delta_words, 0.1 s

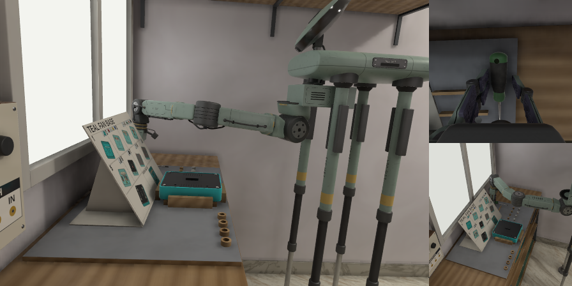R -340 343 1278, -10 100 0, -1 0 100, 46. Base. Camera 1144, 1 19 98, 100 -6 0

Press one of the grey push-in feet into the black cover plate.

R right 0 tipaway 0 open 1 B500500500
